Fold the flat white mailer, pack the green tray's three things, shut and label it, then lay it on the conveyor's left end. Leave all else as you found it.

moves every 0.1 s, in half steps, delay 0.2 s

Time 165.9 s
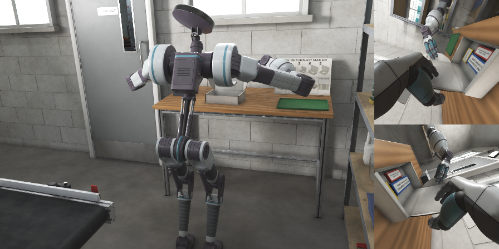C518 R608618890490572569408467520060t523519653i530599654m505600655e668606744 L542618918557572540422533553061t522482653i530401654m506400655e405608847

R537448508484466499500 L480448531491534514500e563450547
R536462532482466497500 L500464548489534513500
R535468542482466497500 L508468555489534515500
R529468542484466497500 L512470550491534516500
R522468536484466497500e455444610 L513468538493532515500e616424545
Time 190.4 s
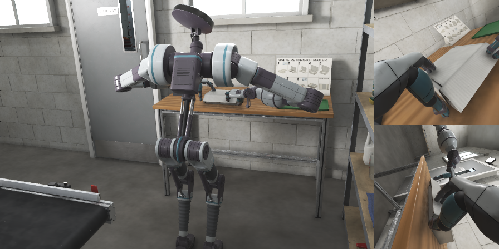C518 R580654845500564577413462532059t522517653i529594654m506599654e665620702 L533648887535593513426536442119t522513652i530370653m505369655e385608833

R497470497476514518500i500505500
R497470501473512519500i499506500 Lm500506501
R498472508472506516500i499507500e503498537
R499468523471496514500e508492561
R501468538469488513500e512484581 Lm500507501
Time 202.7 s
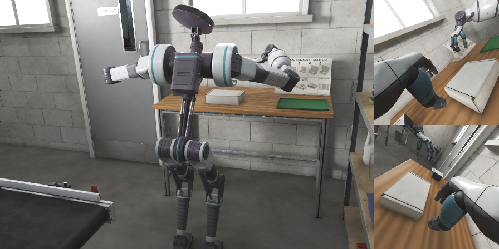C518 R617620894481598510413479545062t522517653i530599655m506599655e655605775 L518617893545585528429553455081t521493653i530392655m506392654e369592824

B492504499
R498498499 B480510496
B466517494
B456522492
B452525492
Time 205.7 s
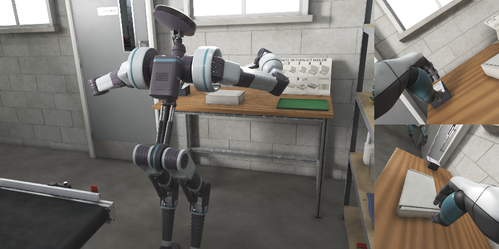C518 R607627876492599508433489573027t521534653i530581655m506581655e630603747 L476621910530579554462562431037t522472653i530415655m506415654e351606803

R506504506501506498500m500501500 L487504527502486501500t500499500i500501500m500501500
Ri500501500 L496500507502494501500t500493499i500504499m500502500
Lt500499500i500501500m500501500
Lt500497500i500502500m500501500
L501504503502500501500t500502501i500498501m500500501
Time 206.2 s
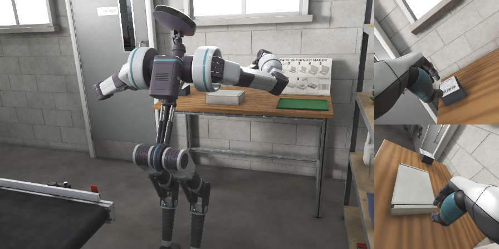C518 R610629879494600507439491579024t521535653i530580655m506580654e630603748 L469623922521577560475564427028t522467653i530419654m506418654e356613805

L501526509511500497500
L504552514521500492500e512560474
L505572516526500489500t500501500i500499500e527594460
L506578521531500489500e548622448
L507574525530500491500
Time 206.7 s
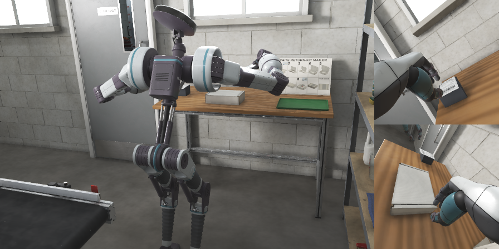C518 R610629879495600507439491579024t521535653i530580655m506581654e630603748 L469628924523571566477570433028t522466654i530419655m506418655e357619802

L509560530526500491500
L513540533519500493500
L513524533511498497500
L513510533
L511504531503500499500
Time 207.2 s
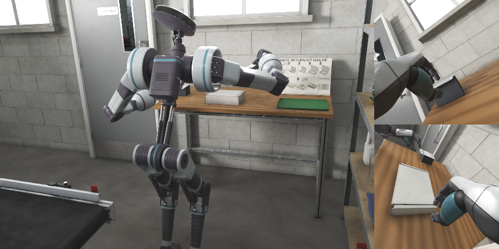C518 R610629879495600507439491579024t521535653i530580655m506581654e630603748 L472643932529552580482585451028t521467654i530418655m506418655e374648791

L509502526
L507502519
L505498510
hold
hold
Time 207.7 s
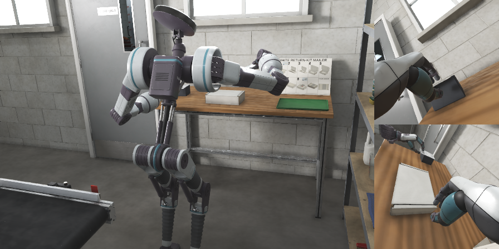C518 R610629879495600507439491579024t521535653i530580655m506581654e630603748 L475644939529550582483587453028t521467654i530418655m506418655e384652794

hold
Lt500495500i500504500m500505500
Lt500494500i500506500m500506500
Lt500494500m500506500
Lt500495500i500506500m500506500
Lt500495500i500506500m500506500
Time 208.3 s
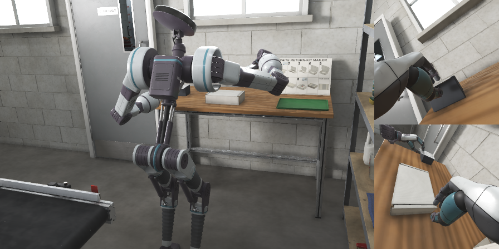C518 R610629879495600507439491579024t521535653i530580655m506581654e630603748 L475644940529550582483587453022t522463654i530421655m506422655e384652794

Lt500495500i500506500m500506499
Lt500495500i500506500m500506500
Lt500495500i500506500m500506500
Lt500495500i500506500m500501500
Lt500494499i500502499
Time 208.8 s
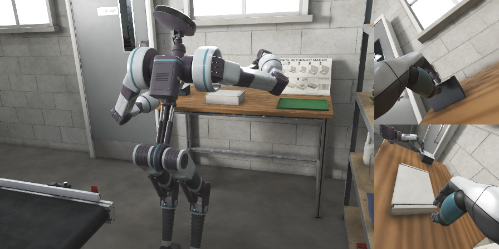C518 R610629879495600507439491579024t521535653i530580655m506581654e630603748 L475644940529550582483587453006t522456654i530430655m506430655e384652794

Lt500496498i500504498m500504498
Lt500493497i500507497m500506497
Lt500491497i500510497m500508497
L499504502
L501500504
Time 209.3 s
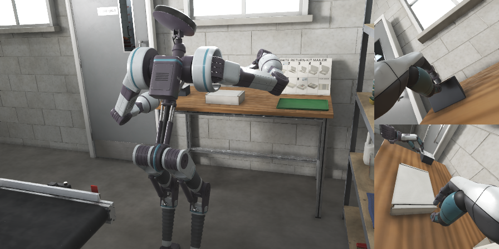C518 R610629879495600507439491579024t521535653i530580655m506581654e630603748 L475644940529550582483587453002t522453653i530432655m506431655e384652794

L501490509
L504480514m500505498e490474524
L506472521
L507464525t501493498
L508458528m501504498
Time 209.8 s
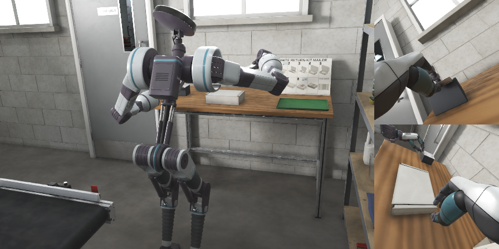C518 R610629879495600507439491579024t521535653i530580655m506581654e630603748 L475641941529550582483587453000t522451653i530434655m506434655e383650796

L510454535
L512460535
L513452531
L511446531
L510438528e500452542
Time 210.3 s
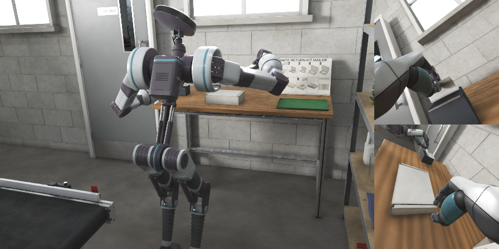C518 R610629879495600507439491579024t521535653i530580655m506581654e630603748 L478630948529550582483587453000t522451653i530435655m506434655e384642805

L509432524
L504426514
L499420497
L497434491
L498468493
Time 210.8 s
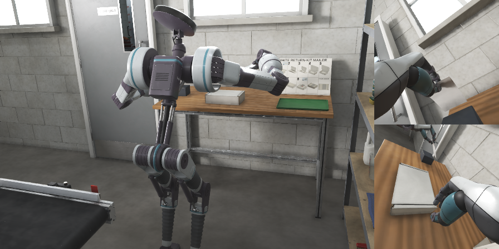C518 R610629879495600507439491579024t521535653i530580655m506581654e630603748 L480613955529550582483587453000t522451653i530435655m506434654e383630815

hold
hold
hold
Lm500502499
L503498497
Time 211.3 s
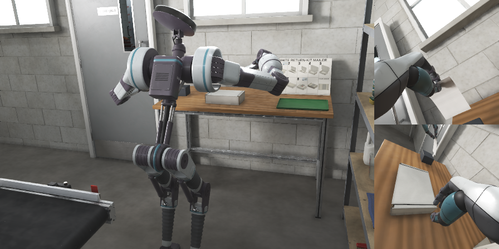C518 R610629879495600507439491579024t521535653i530580655m506581654e630603748 L480605954529550582483587453000t522451653i530435655m506434654e380624817

L520498483e501498503
L541500469e508504502
L561502454500502500500e516514501
L575502442e523520499
L580502437500502500500
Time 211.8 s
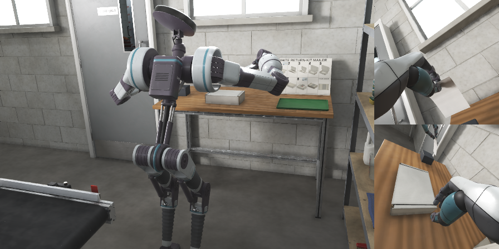C518 R610629879495600507439491579024t521535653i530580655m506581654e630603748 L484605951529550582483587453000t522451653i530435655m506434655e381625817

L584502434500504500500
L584504434e537522503
L584502434499502502500
L584500434499504502500
L586502433500504500500e549524503
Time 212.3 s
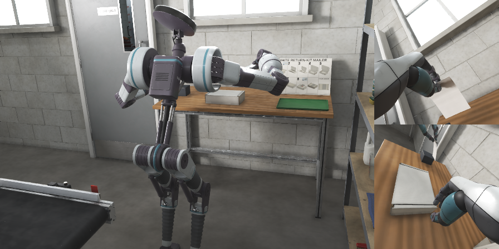C518 R610629879495600507439491579024t521535653i530580655m506581654e630603748 L506605933532550581482587454000t522451653i530435655m506434655e390631818

L584502434e553524504
L584502434500502500500e556524503
L585500435500504500500e561524500
L585500435500504500500e563524499
L584502432500504500500e566524498
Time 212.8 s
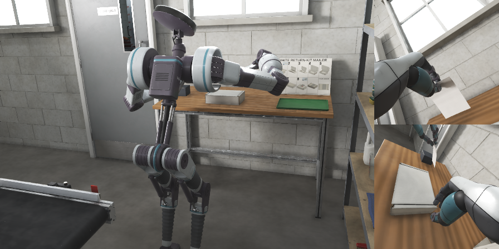C518 R610629879495600507439491579024t521535653i530580655m506581654e630603748 L529606915533550580481587454000t522451653i530435655m506434655e404638819

L584504434e566522496
L577500440500502500500e566518496
L572502445e561516494
L561504454500502500500
L549504463
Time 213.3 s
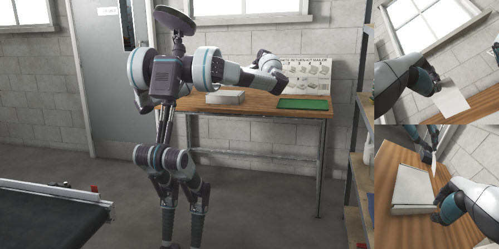C518 R610629879495600507439491579024t521535653i530580655m506581654e630603748 L552606898536550579480587454000t522451653i530435655m506434655e422644818

L540506473
L534506479
L524504484e519500500
L516502488e511498504
L508500494e506500502
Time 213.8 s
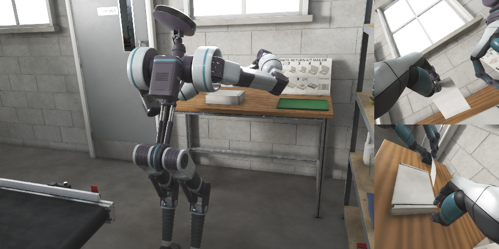C518 R610629879495600507439491579024t521535653i530580655m506581654e630603748 L565607888536550579480587454000t522451653i530435655m506434655e434648815

Le503500499
hold
hold
L496520499
L495534496
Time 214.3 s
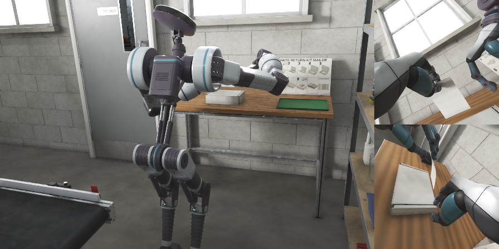C518 R610628879495600507439491579024t521535653i530580655m506581654e630603748 L568607887536550579480587455000t522451653i530435655m506434655e436647816

L497538497
L497532495
L494530486
L488528477e483514488
L486532471e481516486
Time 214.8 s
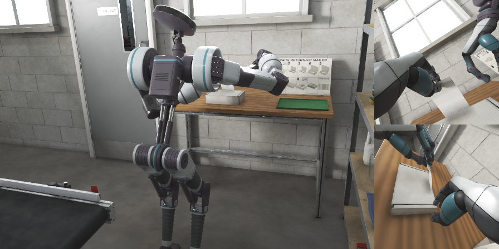C518 R610629879495600507439491579024t521535653i530580655m506581654e630603748 L567615886536550579480587455000t522451653i530435655m506434655e434651812

L487536469e481520479
L489542467e483522474
R497500503 L490542472e483522474
R476504516505496504500 L491542476e484520476
R453508529510494509500 L491544481t502492497i499507497m500501500e486518477
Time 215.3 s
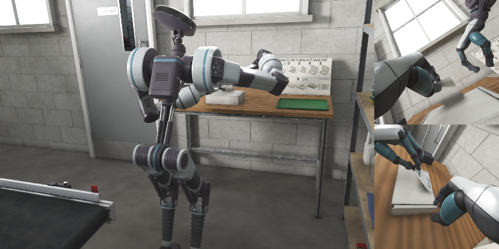C518 R610629879495600507439491579024t521535653i530580655m506581654e630603748 L564624878536550579480587455000t522451653i530435655m506434655e429656807

R432510544513492512500 L492544485e488516477
R419512552515490513500 L493540487e489512482
R414514555517490514500 L496530492
R414512555518490516500e458532535 L497516497
R422512549517490514500e458528533 L501504498
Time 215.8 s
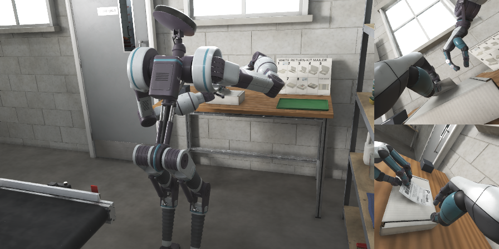C518 R596630888486598515436479574024t521536653i530580655m506581654e624608754 L561636873536550579480587455000t522451653i530436654m506433655e425661801

R437510539513492511500e462524528 L501502498499500502500
R464504522508496507500e476516516
R489502507e492506504
R500500500
hold
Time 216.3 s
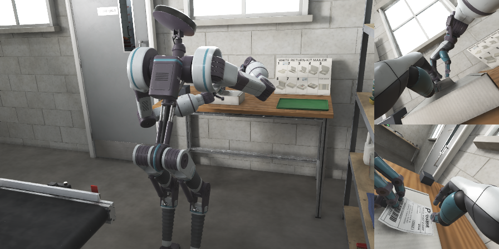C518 R577633900474593525433463565024t521536653i530580655m506581654e614614762 L561638872536550579479587454000t522451653i530436654m506434655e425661800

hold
R500526500 Lt501494498i500504498
R500548500 Lt500498500i500501500m500501500
R500544500 L501498503t500501500i500499500m500499500
R502522501 L503494505497500501500
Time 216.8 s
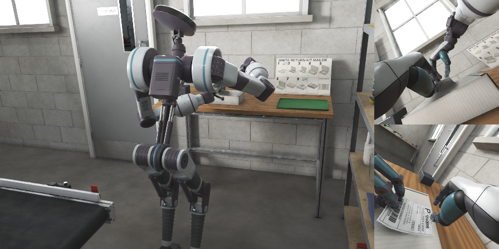C518 R577635900473593526434463565024t521536653i530580655m506581654e613615762 L561638872536550579479587454000t522451653i530436654m506433655e425661800

R500512500 L502492507495500503500t500501500i500499500m500499500
Rt499498500 L503490509493500502500t500501500i500499500m500498500
L505488512492500504500t500504500i500497500m500496500
Rt500496501 L507490513490500505500t500509500i500492500m500492500
L507490513483500507500t499514500i500488500m500489499
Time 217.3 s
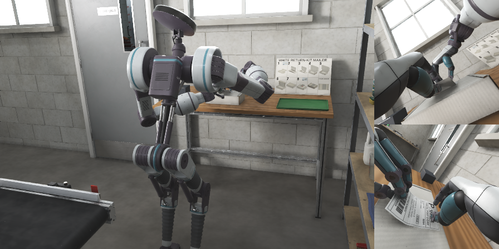C518 R577640900474593526434463565022t521538653i530580655m506581654e612618762 L562636873535553577478585452000t522453653i530434654m506432655e426660801

L506490514476500509500t500518500i500487501m500489500
Rt499496501 L507492517471500514500t500519499i500487500m500489499
L508496515468500515500t500519499i500488500m500489500e530466539
Rt499495501 L507500511468500515500t499515499e528466536
L503504509468500515500e530470530
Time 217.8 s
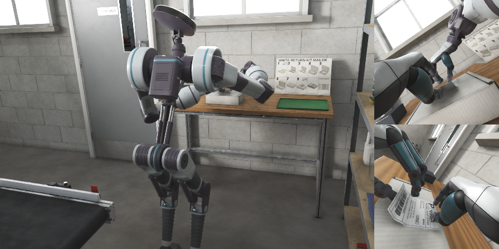C518 R577640900474593526434463565023t521537653i530580655m506581654e612618762 L563634877530568566472573438034t522472653i530419655m506418655e431655808

L504502508466500516500t500504500i500498500e533470529
L503502505466500516500t500501500
Rt499495501 L505502506466500515500t500499501
L505504506466500515500t500498501
Rt499494501 L504506508467500517500t500496501
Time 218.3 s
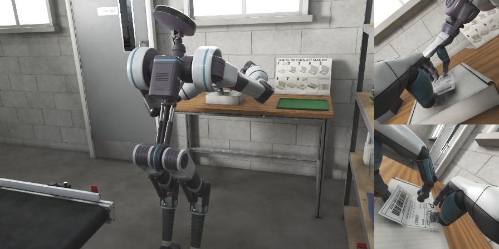C518 R577640900474593526434463565023t522536653i530580655m506581654e612618762 L564637878518590539463543418054t521484652i530410654m506410655e441646817

R500510500 L503508509467500517500t500496501
L504508508468500515500t500495500e540466521
L505508506469500513500t500496500e535466521
Rt499493501 L503510505471500514500t501496500e528460525
L501512503471500514500e518452531
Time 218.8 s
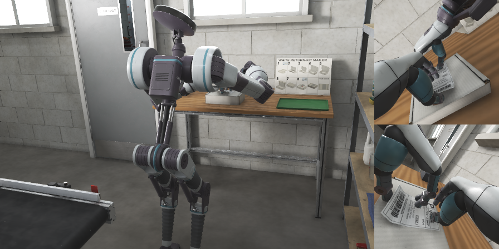C518 R577640900474593526434463565023t522537653i530580655m506581654e612618762 L564639879506599513459514410049t521479653i530410654m506410655e450639821

L501508498474500511500t501498500e507450532
Rt499493501 L496508492478500510500e500458525
L491506481e494482513
Rt499493501 L489508469t501499500m500501500e487506500
L485508462t500496500i500503500m500502500
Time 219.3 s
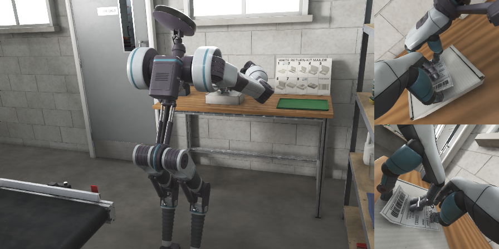C518 R577640900474593526434463565024t521536653i530580655m506581654e612618762 L564641877495599488459487410045t521475653i530410654m506409655e454627829

L483510461497500501500t500494499i500506499m500502499
L484508466t500501500i500502500m500499500
L488508471t500503500m500499500
L495508482i500499501
hold
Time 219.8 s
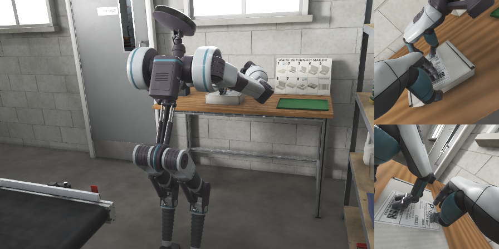C518 R577640900474593526434463565024t521536653i530580655m506581654e612618762 L560641868494599487459486410039t522471653i530411654m506411654e450630828

hold
L501510498i501503500
R501508503 L501506498
R502492501 L501494496503500499500
R500476500 L500478494509500497500i501504499
R500464500t499498501 L497466495512500495500i500501499
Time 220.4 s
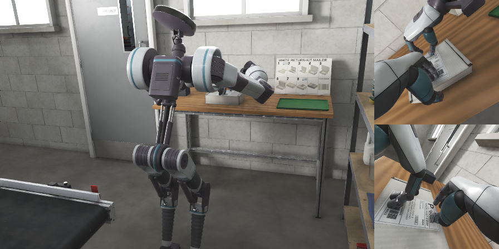C518 R577640900474593526434463565025t522535653i530580655m506581654e612618762 L559640866494599487459486410045t521474653i529408655m506410654e449631827

R498462499t500504500e508480502 L495466494510500495500i500499500
R500476500t501505499 L497480497507500498500
Rt501505499
hold
L502502501
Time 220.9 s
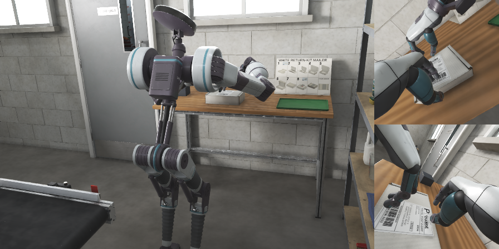C518 R577632900474593526434463565027t521533654i530580655m506581654e614614762 L558633865498600495459495409044t521474653i530410655m506410654e448630828

hold
hold
R512500487495510503500t500497500i500504500m500503500 L485500514499500496500t500504500i500496500m500496500
R527498475490520505500t500493500i500507500m500507500 L470500530499498491500t500507500i500493500m500492500
R538496466487526507500t500490500i500510500m500510500 L457498543497496489500t500510500i500490500m500489500e449506501
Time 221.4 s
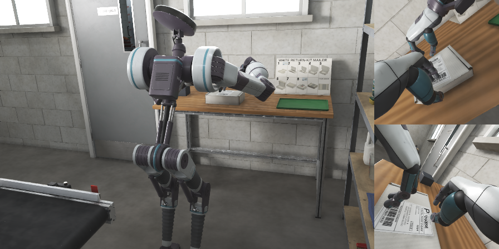C518 R577633900473593526434463566025t521535653i530581655m506581654e615615761 L559634865498600495459495409044t521474653i530410655m506410654e446630828

R541494463486532506500t500489500i500511500m500511500 L453496548498496487500t500511500i500489500m500489500e446504500
R544496459484534505500t500489500i500511500m500511500 L450496552496496486500t500509500i500491500m500492500e446508498
R544496459486532506500t500488500i500511500m500511500 L448498551496494486500m500495500e447510494
R544498459485532508500t500488500i500511500m500511500 L448498551498494487500
R544496459483534507500m500508500 L450496552498496487500
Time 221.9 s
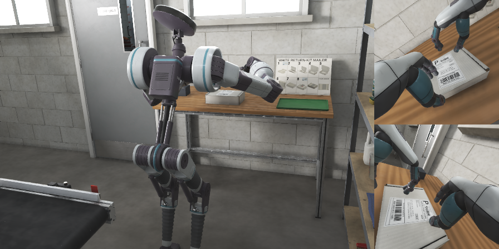C518 R587632891475594521455469584051t521523653i530594655m506594654e624614750 L548633876508599493461497408070t521487653i530397655m506397654e435632828

R544496459483534507500 L451500550496496486500
R544494459483532507500 L450498552498496487500
R546496460484532505500 L450498552498494487500
R545498462484534505500e527480462 L451500550498494487500
R537504468487534508500e523482467 L459504544498496487500
